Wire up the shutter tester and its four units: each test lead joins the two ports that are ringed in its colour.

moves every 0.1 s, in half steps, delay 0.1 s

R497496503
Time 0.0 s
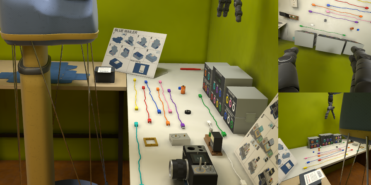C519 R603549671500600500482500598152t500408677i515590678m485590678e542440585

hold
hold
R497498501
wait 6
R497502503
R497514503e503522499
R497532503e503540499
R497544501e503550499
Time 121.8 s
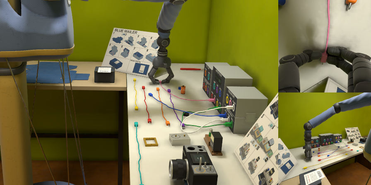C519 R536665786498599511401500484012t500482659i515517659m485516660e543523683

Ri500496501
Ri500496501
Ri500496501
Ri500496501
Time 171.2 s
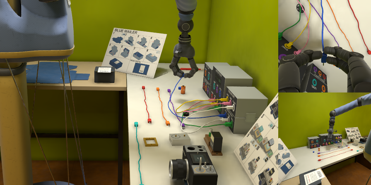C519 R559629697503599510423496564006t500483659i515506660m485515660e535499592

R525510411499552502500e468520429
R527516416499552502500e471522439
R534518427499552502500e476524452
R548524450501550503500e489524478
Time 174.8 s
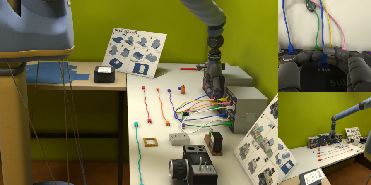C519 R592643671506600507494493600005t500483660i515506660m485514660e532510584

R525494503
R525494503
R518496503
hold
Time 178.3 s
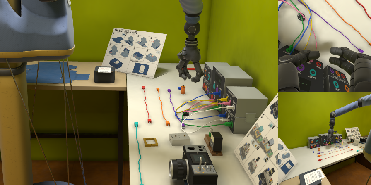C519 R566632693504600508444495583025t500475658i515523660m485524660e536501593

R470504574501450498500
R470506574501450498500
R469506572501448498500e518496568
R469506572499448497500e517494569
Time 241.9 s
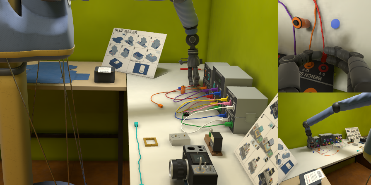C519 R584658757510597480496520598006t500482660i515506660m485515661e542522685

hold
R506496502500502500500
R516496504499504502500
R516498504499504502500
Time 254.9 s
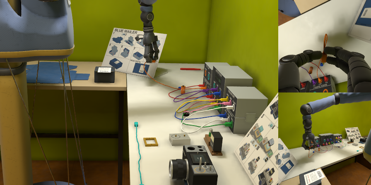C519 R521630782513599499535496594007t500482659i515507660m485515660e540500688

R568488529504476500500
R590502474504482501500t500514492i500489494m500488494
R597510440504486501500t500515491i500488493m500487493e524506424
R593512434504488501500t500516491m500486493e522502418
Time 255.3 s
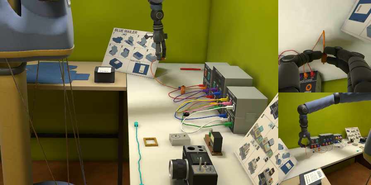C519 R538629785512599502519496598006t500482659i515507660m485515661e540498688

R592512438504490501500e519506426
R591512440502490501500t500514492i500489494m500487494e515508435
R588512443502490501500t500512494i500491495m500490495
R588514443502490501500
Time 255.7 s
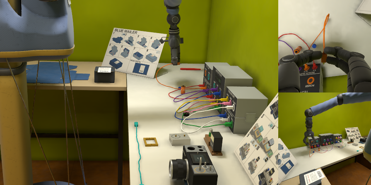C519 R558632772510599505510494599006t500482659i515507660m485515661e544498672

R580514446500490500500
R570514450500488500500e505506467
R559516461500488500500
R548514466500490500500
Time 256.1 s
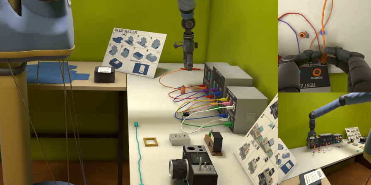C519 R576636760509599506502494600006t500482659i515507660m485515661e545500661

R536512474500492500500
R527510481501494498500
R513504490501496498500
hold
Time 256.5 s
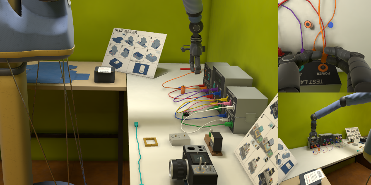C519 R583639755508599507496493600006t500482659i515507660m485515661e546502657

hold
R497498503
hold
hold
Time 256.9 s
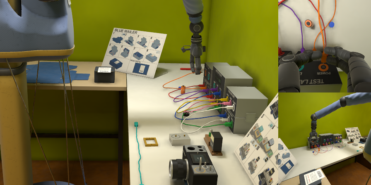C519 R584639754508599507496493600006t500482659i515507660m485515661e546502656

R508498501499498502500
R514500502499496502500
R514500503
R510502502
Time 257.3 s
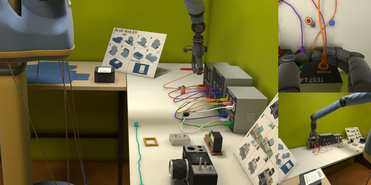C519 R586639754507599507494493600006t500482659i515507660m485515661e546503657

R508500501500500500500
R508500501
R507498503
R510496502
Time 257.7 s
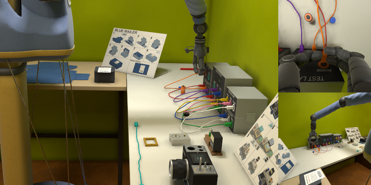C519 R588640754507600507494493600006t500482659i515507660m485515661e546504658

Rt500513492i500490494m500488494
Rt500515491i500489494m500487493
Rt500516490i500488493m500486492
hold
R506496502t500519488i500485492m500484491
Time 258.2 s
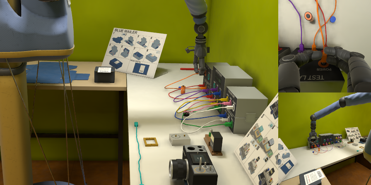C519 R589640755507600507494493600006t500482659i515507660m485515661e546504658

R510496502t500527481i500479486m500477486
R516496502t500528479i500478485m500476485
R521494502
R525494502t500528479i500478485m500476485e498498514
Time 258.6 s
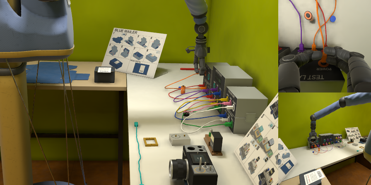C519 R590640755507600507494493600005t500483659i515507659m485514660e546504659

R519496501e499502513
Re500504506
hold
hold
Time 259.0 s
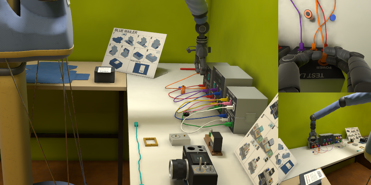C519 R591640755506600507494493600005t500483659i515507659m485514660e546504660

R508496501
R497496501
R496496500
hold
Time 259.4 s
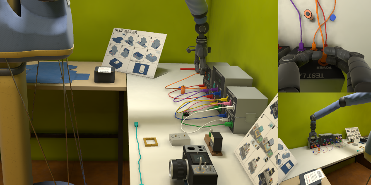C519 R591640755507600507494493600005t500483659i515507659m485514660e546504659

hold
Rt500526482i500481488m500479487
Rt500514491i500494495m500490493
Rt500499497i500510500m500503498
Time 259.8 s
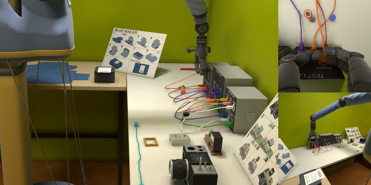C519 R590640755507600507494493600005t500483659i515507659m485514661e546503659

Rt500493499i500516501m500508499
Rt500492500i500516501m500508499
hold
Rt500498500i500503500m500502500
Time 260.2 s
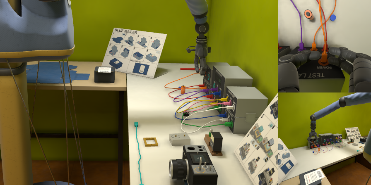C519 R590640755507599507494493600020t500477658i515520660m485521660e546503659

hold
R499498502t500501500
hold
hold
hold
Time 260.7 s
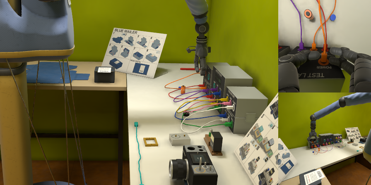C519 R591640755507600507494493600025t500476658i515523660m485523659e546503659

R494480500t500499500
R486462498
R460450499
R428450492500498500500e497464471
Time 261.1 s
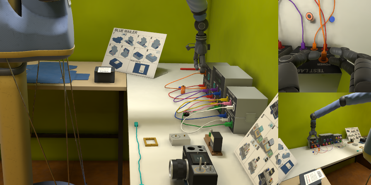C519 R588635754507599507494493600025t500475658i515523660m485523659e546501657

R403458472500492500500e496462455
R393472449497482501500e496470434
R408490418497472501500e495478416
R425504392497466501500e492482397
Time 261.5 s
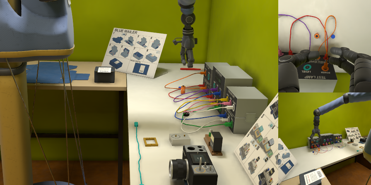C519 R568627746507599508484493599025t500475658i515523660m485523659e545492646

R434508381497462501500e488486392
R436510381497460501500e483488392
R437510384498460499500e479490392
R436510381498460499500e473492390
